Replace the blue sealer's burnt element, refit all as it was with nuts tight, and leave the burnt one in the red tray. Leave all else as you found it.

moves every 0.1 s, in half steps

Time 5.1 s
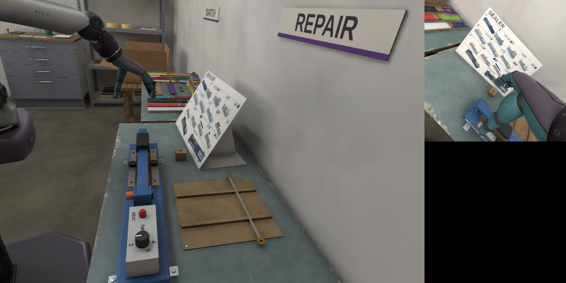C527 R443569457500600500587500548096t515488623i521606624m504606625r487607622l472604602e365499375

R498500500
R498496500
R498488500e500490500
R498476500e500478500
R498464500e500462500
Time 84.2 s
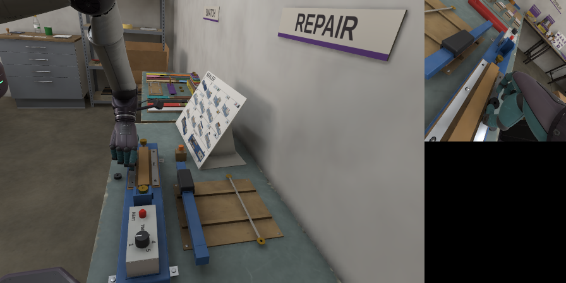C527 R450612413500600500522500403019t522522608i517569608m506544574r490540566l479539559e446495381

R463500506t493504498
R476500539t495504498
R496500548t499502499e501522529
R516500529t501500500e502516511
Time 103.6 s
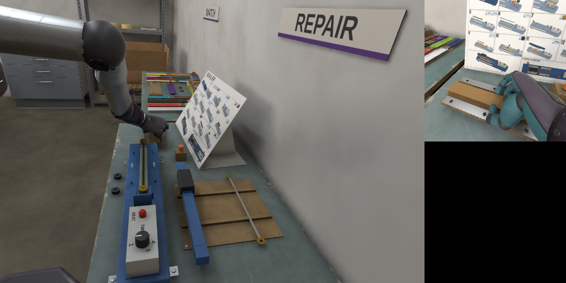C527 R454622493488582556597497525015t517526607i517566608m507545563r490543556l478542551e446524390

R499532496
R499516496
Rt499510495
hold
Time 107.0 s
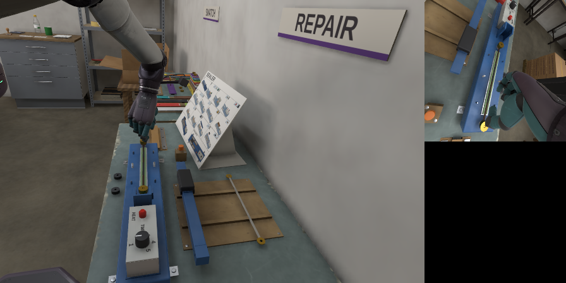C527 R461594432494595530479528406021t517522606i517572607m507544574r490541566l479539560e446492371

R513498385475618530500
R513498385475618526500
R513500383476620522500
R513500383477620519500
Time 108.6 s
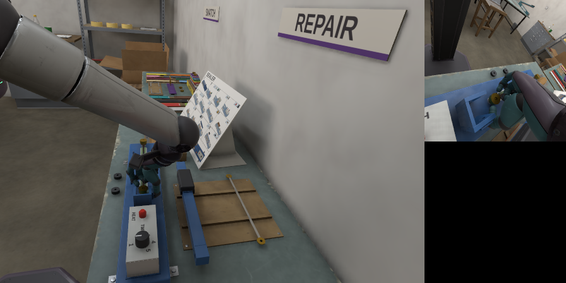C527 R467613384499600500420499560021t517522606i517572607m507544574r490541566l479539560e435511326

hold
hold
Rt501505500i501495500
hold
hold
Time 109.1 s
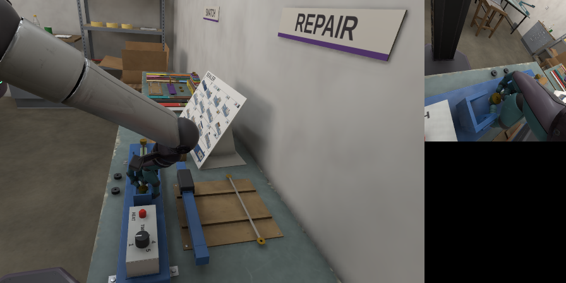C527 R467613384499600500420500560016t517525606i517568608m507544574r490541566l479539560e435511326

Rt500502500i500495500
Ri500495500
Rt500502500i500495500
Rt500499500i500499500
Rt500502499i501497499m500500499r500500499l500501499
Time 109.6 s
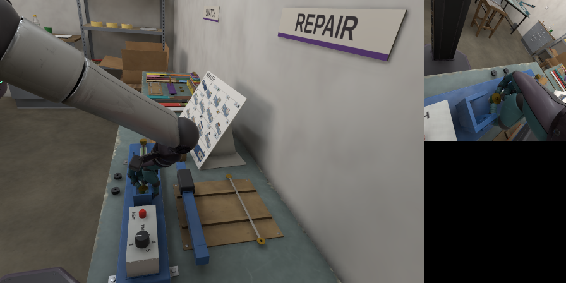C527 R467613384500600500420500560012t517526606i518564608m507544574r490541566l479539560e435511326

Rt500506498i501494497m500500497r500500497l501500497
Rt501509497i502492496
R498498500500498500500m500500497r500500497l501501497
R498498500500482500500t501509497i502490496m500500497r500500497l501500497
R498498500500460498500m500500497r500500497
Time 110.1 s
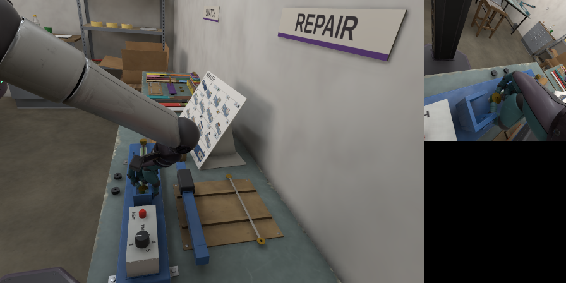C527 R467613384499600500419499558010t518529606i518563607m507544570r490541563l479540556e435511326

R498498500500438498500m500500497r500500497l500500498
R496498499500424500500m500500497r500500497l500500498
R496498499500412500500t500505498i501493497m500500497l500500498
R496498499500402500500m500500497r500501497l500501498
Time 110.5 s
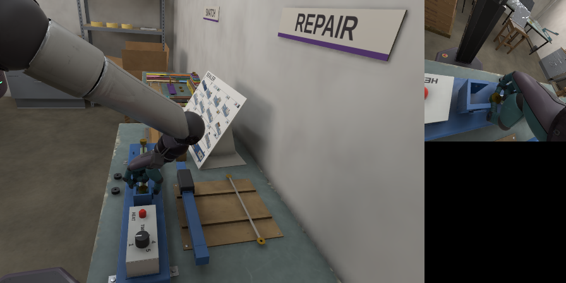C527 R467613384500600500404500529009t518529606i518563608m507544567r490540559l479539553e440511335

R496498499500394500500t500504498i500494497m500500497
R496500499500392500500t500503498i500495498m500501498
R496500497498392500500r499501499l500501499
R496498497498392500500
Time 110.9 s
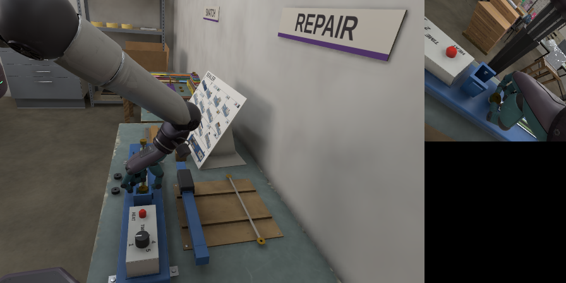C527 R467613384500600501408500462010t518529606i518564608m507544563r490541557l479541552e444509345

R496498497498392500500i501494498r499501499
R498498498500398500500
R498498498500426500500
hold
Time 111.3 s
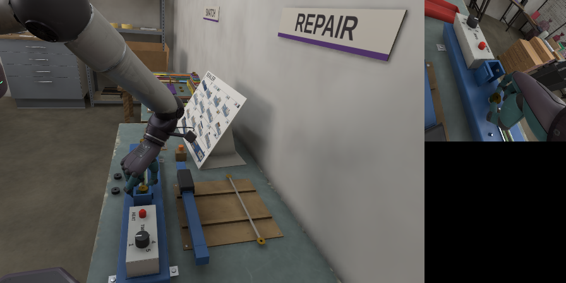C527 R466613383500600500444500417010t518529606i518564608m507545563r490542556l478541551e445503352

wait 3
Rt500501500i501497499
Rt501500500i500499500
Rt500498500i500502500
Rt499495501i499504500
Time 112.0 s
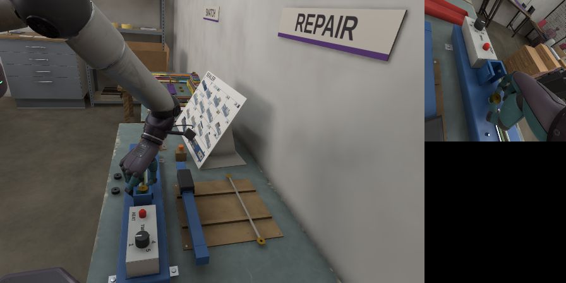C527 R466613383500600500449500414011t518528607i517565609m507545563r490542556l478541551e445503352

R498500500t499496500
Ri500503500
Ri500502499m500499504r500499504l501498502
Ri500501499m500499507l500498505
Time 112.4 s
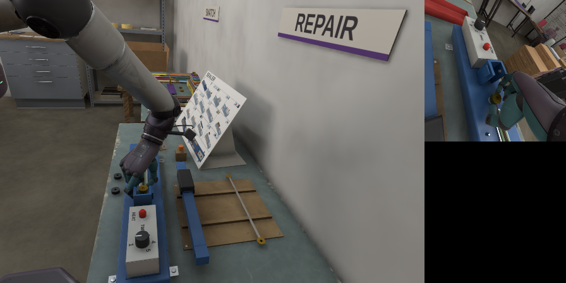C527 R467613383500600500449500414017t517524607i517569608m507544564r490542557l478541551e445503352

R498498500500524500500m500498507r501497505l500498505
R498498500500566500500m500500506r500499505
R500498500500608500500m500500504r500500504
R500498500500630500500r500501504l501500502
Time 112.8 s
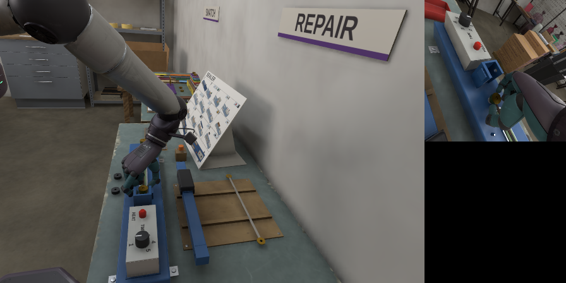C527 R466613383500600500426500433017t517524607i517569608m507543572r490540564l478539556e445505350

R505498507502612500500m500500502r500500502
R512498514502572500500l501500502
R516498511r500500501
R516498490l500500501
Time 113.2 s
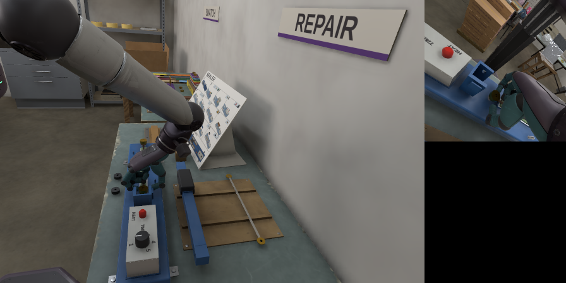C527 R468612385500600500403500477017t517524607i517570608m507543574r490540566l479539559e444510345

R517500472i500499500
R520500463
R504500464i501495499
R466498470i501494499
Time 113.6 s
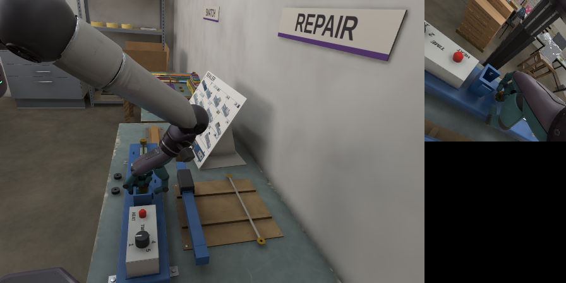C527 R471613380500600501402500478018t517524607i517571608m507543574r490540566l479539559e443510343

R448498485
R457498505i500499500
R480498525i500501500
R492498539
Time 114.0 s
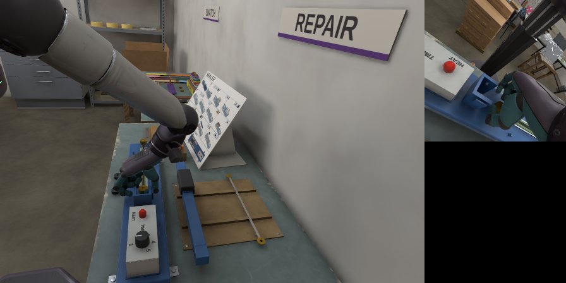C527 R465612380500600500403500478016t519524607i517568608m507543574r490540566l479539559e442507340

R489498545
R479500545t496502499
R491500541t494503498
R524500530
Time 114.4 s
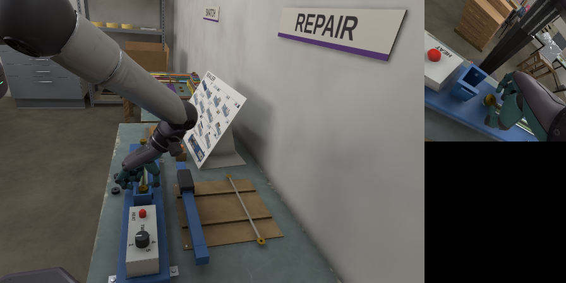C527 R463612387500600501403500478018t517523607i517569608m507543574r490540566l479539559e443508343

R546498514t497503498
R539498494t501500500
R516500474
R504498460
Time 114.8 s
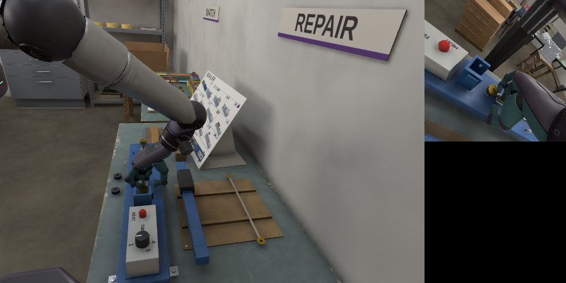C527 R469612388500600501403500478016t516525606i517569608m507543574r490540566l479539559e444510347

R508498453
R518500454
R504500460
R466500470i501494498
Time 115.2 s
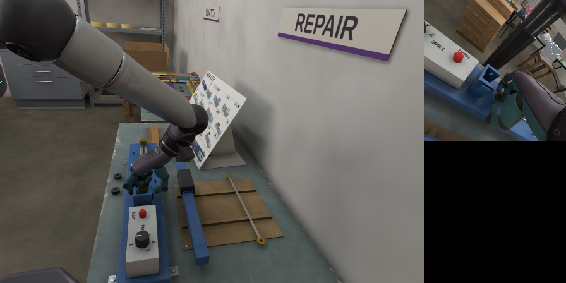C527 R471612380500600501403500478017t517525606i517571608m507543574r490540566l479539559e443510343

R446498485i500497499
R457498505i500499500
R482498525i500501500e503504507
R493498541e509512520
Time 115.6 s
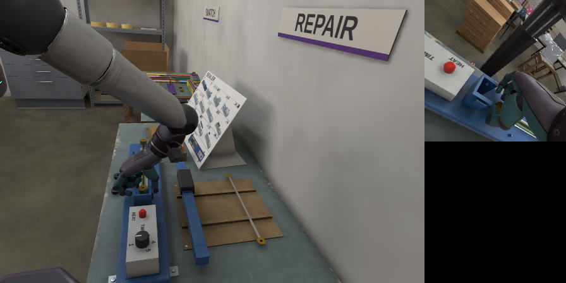C527 R465612379500600500403500477016t518525606i517568607m507543574r490540566l479539559e442507340

R488498547i500501500
R477498545t496501500
R489500541t494503499
R523500532t495504498
